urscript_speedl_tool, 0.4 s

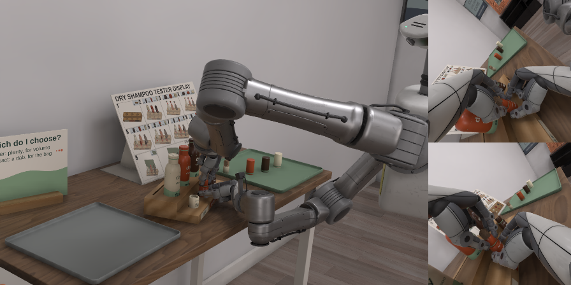R 19 616 1575, -90 26 36, 37 0 93, 11, tips 15 31 134, 17 69 135, 7 48 68, -11 46 60. L 14 580 1574, -23 96 18, -37 9 -93, 11, tips 16 -37 134, 27 -66 136, 7 -63 135, -11 -47 60. Base. Camera 1497, 2 28 96, 100 -7 0

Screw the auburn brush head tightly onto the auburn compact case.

speedl(in_tool([0.000, 0.000, 0.000, 0.00, 0.00, 0.00]), a=5) # right
rq_move(255) # right
set_thumb([0.000, 0.000, 0.000]) # right
set_index([0.000, 0.000, 0.000]) # right
set_middle([0.000, 0.000, 0.000]) # right
set_ring([0.000, 0.000, 0.000]) # right
speedl(in_tool([0.000, 0.000, 0.000, 0.00, 0.00, 0.00]), a=5) # left
rq_move(221) # left
set_thumb([-0.003, 0.040, 0.013]) # left
set_index([0.008, -0.033, 0.010]) # left
set_middle([0.000, -0.015, 0.005]) # left
set_ring([0.000, 0.000, 0.000]) # left
set_base([0.000, 0.000, 0.000])
